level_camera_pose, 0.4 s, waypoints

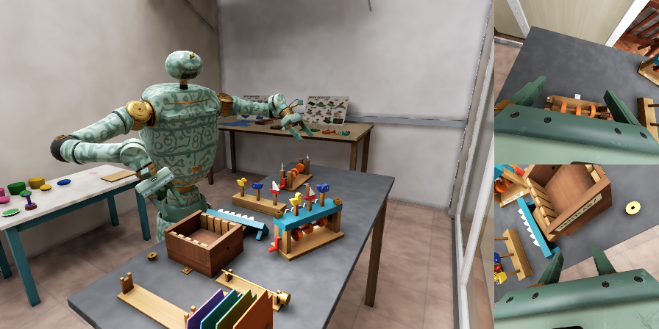R -253 399 817, 52 85 -13, -73 35 -59, 53. L 257 283 1274, 57 71 -42, -57 -2 -82, 110. Base. Camera 503, -1 31 95, 100 4 0
R437600454552585487427535441053 L564571568557571458443498418110 B500500500

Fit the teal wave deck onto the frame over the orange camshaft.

R448603465578560482444553436040
